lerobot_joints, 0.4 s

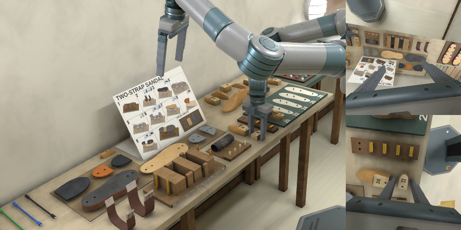R joints 73 8 -104 105 -111 79 -150, 455 59 2, 1 0 -100, -94 34 -1, 50. L joints 115 60 -84 82 -85 108 -157, 623 501 489, 20 0 -98, 0 100 0, 128. Torso joints 749. Base. Camera -21 1701 1001, 42 -78 -46, -89 -44 -8
{"right_j1.pos": 73.3, "right_j2.pos": 8.4, "right_j3.pos": -104.4, "right_j4.pos": 104.6, "right_j5.pos": -111.2, "right_j6.pos": 78.6, "right_j7.pos": -149.7, "right_grip.pos": 39, "left_j1.pos": 115.4, "left_j2.pos": 60.0, "left_j3.pos": -84.4, "left_j4.pos": 82.0, "left_j5.pos": -85.4, "left_j6.pos": 108.1, "left_j7.pos": -156.9, "left_grip.pos": 100, "t1.pos": 748.6, "forward.pos": 0.0, "left.pos": 0.0, "turn_left.pos": 0.0}

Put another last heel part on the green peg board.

{"right_j1.pos": 73.6, "right_j2.pos": 8.8, "right_j3.pos": -104.0, "right_j4.pos": 105.3, "right_j5.pos": -110.8, "right_j6.pos": 79.1, "right_j7.pos": -148.4, "right_grip.pos": 0, "left_j1.pos": 115.4, "left_j2.pos": 60.0, "left_j3.pos": -84.4, "left_j4.pos": 82.0, "left_j5.pos": -85.4, "left_j6.pos": 108.1, "left_j7.pos": -156.9, "left_grip.pos": 100, "t1.pos": 748.6, "forward.pos": 0.0, "left.pos": 0.0, "turn_left.pos": 0.0}
